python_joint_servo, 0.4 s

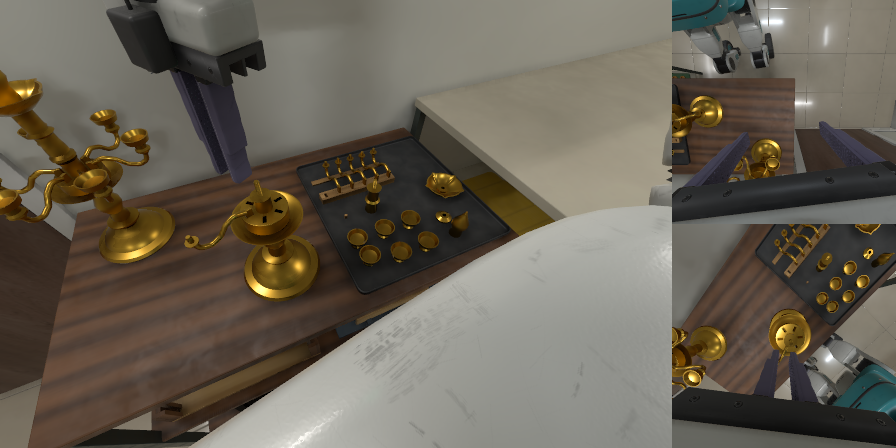R joints 139 19 -119 94 -44 79 124, 421 -69 264, 1 2 -100, -91 -42 -2, 19. L joints 143 40 -123 87 -52 98 -142, 450 260 324, 0 0 -100, 0 100 0, 128. Torso joints 274. Base. Head -32 52. Camera 134 -40 476, 53 -33 -78, -53 -85 0
right.servo_j([2.426, 0.326, -2.085, 1.641, -0.767, 1.383, 2.170])
right.gripper.move(0.019)
left.servo_j([2.502, 0.704, -2.151, 1.525, -0.912, 1.705, -2.480])
left.gripper.move(0.128)
torso.move(0.274)
base.move(0.000, 0.000, 0.000)
head.move(-0.558, 0.901)

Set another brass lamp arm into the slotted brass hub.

right.servo_j([2.368, 0.403, -2.020, 1.603, -0.841, 1.481, 1.676])
left.servo_j([2.502, 0.703, -2.150, 1.524, -0.912, 1.706, -2.480])
head.move(-0.557, 0.900)
